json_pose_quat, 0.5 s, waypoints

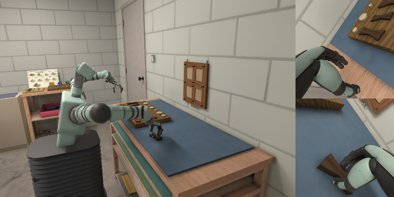R 515 -365 34, 0 0 -100, 98 21 0, 28, tips 13 20 104, 18 60 105, 4 60 105. L 494 456 144, 0 0 -100, -97 25 0, 50, tips 13 -8 104, 17 -71 106, 3 -71 105. Base. Camera 58 -1338 568, 37 89 -27, 92 -40 -3
{"right": {"position": [0.515, -0.365, 0.034], "rotation": [0.000, -0.627, -0.779, -0.001], "gripper": 0.028, "thumb": [0.013, 0.020, 0.104], "index": [0.018, 0.060, 0.105], "middle": [0.004, 0.060, 0.105]}, "left": {"position": [0.494, 0.456, 0.144], "rotation": [0.000, -0.612, 0.791, 0.000], "gripper": 0.050, "thumb": [0.013, -0.008, 0.104], "index": [0.017, -0.071, 0.106], "middle": [0.003, -0.071, 0.105]}, "base": [0.000, 0.000, 0.000]}

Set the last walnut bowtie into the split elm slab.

{"right": {"position": [0.515, -0.365, 0.033], "gripper": 0.000, "thumb": [0.015, 0.043, 0.099], "index": [0.017, 0.043, 0.102], "middle": [0.004, 0.048, 0.103]}, "left": {"position": [0.494, 0.456, 0.145], "index": [0.018, -0.071, 0.106]}}
